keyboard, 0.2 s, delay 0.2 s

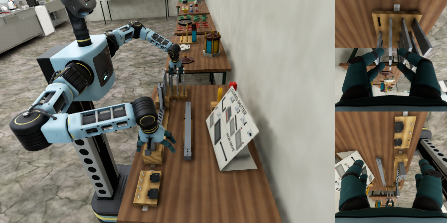R -86 552 546, 3 95 31, -100 0 9, 112, tips 19 -66 131, 19 66 131, -19 66 131, -19 -66 131. L 14 656 1391, 3 90 43, -100 0 8, 27, tips 19 22 130, 19 -22 131, -19 -22 131, -19 21 130. Base. Camera 892, -4 59 81, 100 8 0

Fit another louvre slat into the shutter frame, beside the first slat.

L> f1 x1
